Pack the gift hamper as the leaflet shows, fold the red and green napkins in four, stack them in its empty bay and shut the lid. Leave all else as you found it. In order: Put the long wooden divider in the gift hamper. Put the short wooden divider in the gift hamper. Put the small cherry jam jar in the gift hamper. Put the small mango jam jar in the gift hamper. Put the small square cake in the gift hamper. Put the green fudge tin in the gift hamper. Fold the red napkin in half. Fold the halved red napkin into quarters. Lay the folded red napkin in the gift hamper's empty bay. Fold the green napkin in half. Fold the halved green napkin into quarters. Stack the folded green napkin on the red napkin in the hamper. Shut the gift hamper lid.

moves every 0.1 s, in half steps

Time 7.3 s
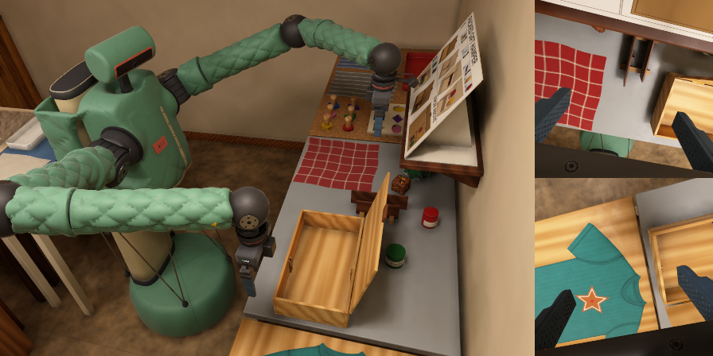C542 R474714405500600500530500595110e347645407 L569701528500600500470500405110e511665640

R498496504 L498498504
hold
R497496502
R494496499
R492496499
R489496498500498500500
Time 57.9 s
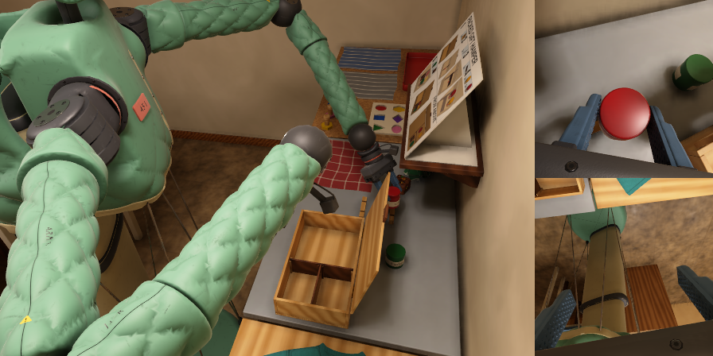C542 R481664394458590509482501402110e431608286 L578755505541575449422500438049e500633612

L405452506498522500500e496436518
L399454494498522500500e494440517
L401456484500520502500e498452508
L403464468500520502500e505466497
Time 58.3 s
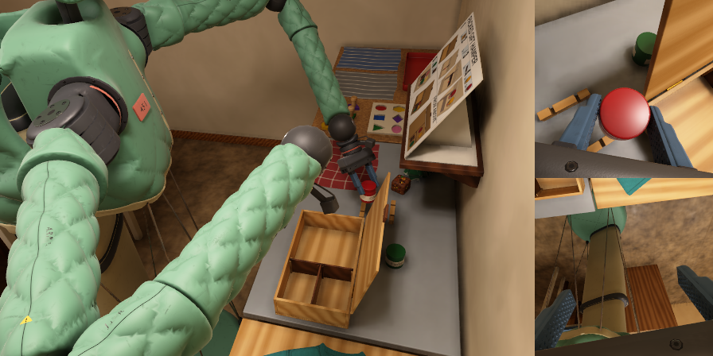C542 R481664394458590509482501402110e431608286 L557746503533575443413500450049e496623620

L408470451500520500500
L420480435500522500500
L427488422500522500500
L439496415500522500500
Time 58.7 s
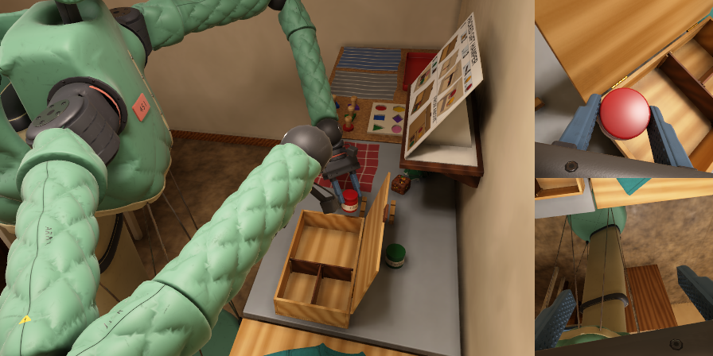C542 R481664394458590509482501402110e431608286 L541743488524576439407500464049e498621617

L446504410500522502500
L453508406498522500500
L459512407498522500500
L463514408500524500500
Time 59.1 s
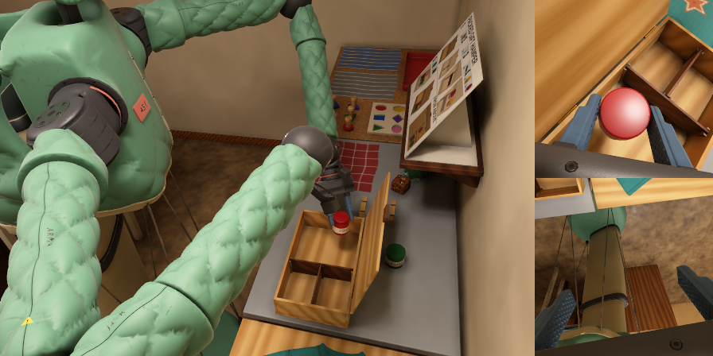C542 R481664394458590509482501402110e432608286 L532746467513575435402500480049e508623601

L469514407500524500500
L470518403500524500500
L474520406500524500500
L473520402500526500500
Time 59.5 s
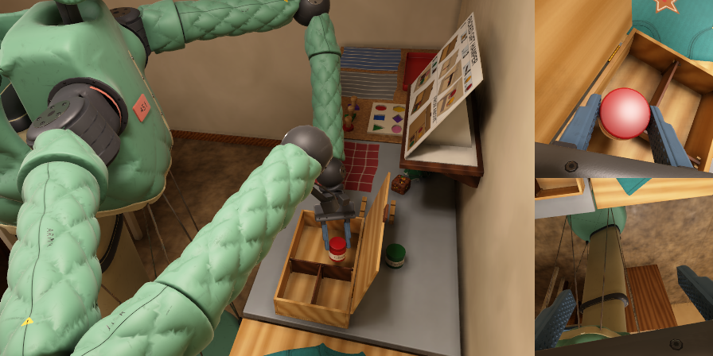C542 R481664394458590509482501402110e432608286 L526751446500575434400499499049e519620575

L476520413500524500500
L485510446500516500500
hold
L497496505
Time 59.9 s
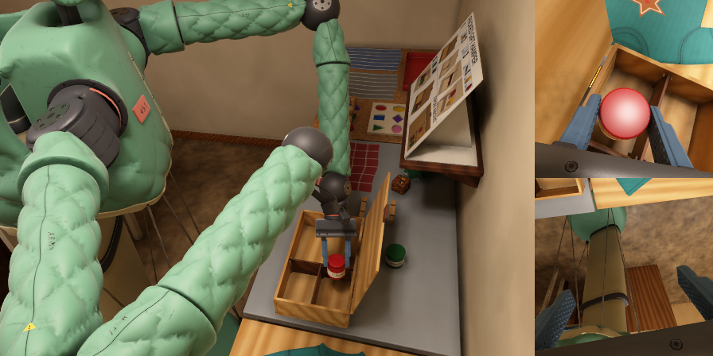C542 R481664393458590509482501402110e432608286 L524753436494576435400499508049e523615555

hold
hold
hold
L498496498
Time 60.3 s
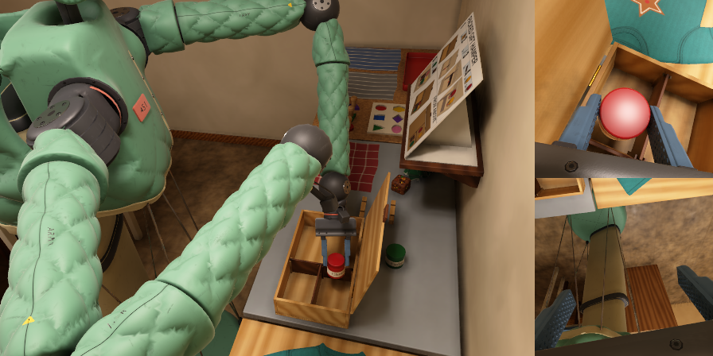C542 R481664394458590509482501402110e432608286 L524753436494575435400499508049e523616555

hold
hold
hold
hold
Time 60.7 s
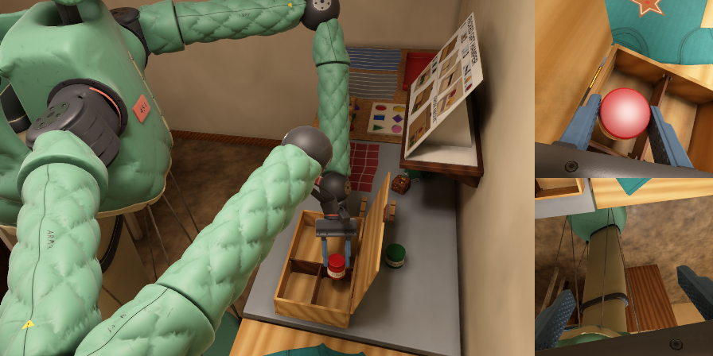C542 R481664394458590509482501402110e432608286 L524753436494576435400499508049e523615555

L499514504498500500500
L499534504
L497552503498500498500
L498558502
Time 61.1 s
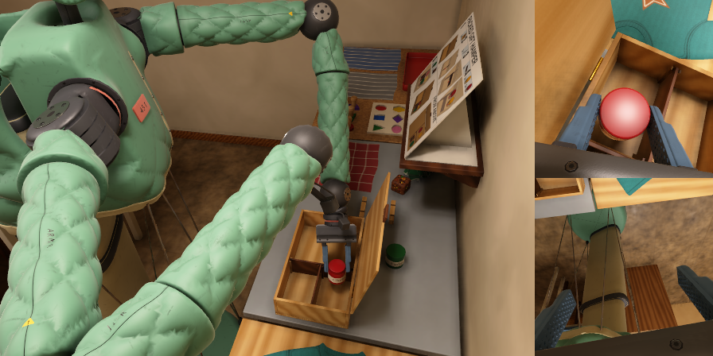C542 R481664394458590509482501402110e432608286 L524762436495575434400500508049e523623556

L495564503
L497560503
L495544503
L498524502
